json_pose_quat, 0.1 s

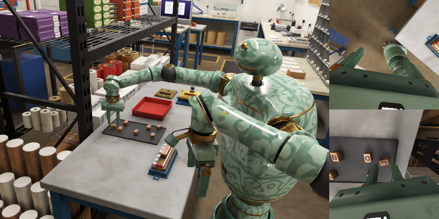R 633 -383 47, 0 0 -100, 99 -16 0, 34. L 383 304 246, 0 0 -100, 0 -100 0, 110. Base. Camera 574 851 721, -15 -89 -44, -99 14 6
{"right": {"position": [0.633, -0.383, 0.047], "rotation": [0.000, 0.761, 0.649, -0.001], "gripper": 0.034}, "left": {"position": [0.383, 0.304, 0.246], "rotation": [0.000, -1.000, -0.001, 0.001], "gripper": 0.110}, "base": [0.000, 0.000, 0.000]}

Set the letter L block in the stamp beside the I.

{"right": {"position": [0.634, -0.382, 0.036], "rotation": [0.000, 0.762, 0.648, -0.001]}, "left": {"position": [0.382, 0.304, 0.246]}}
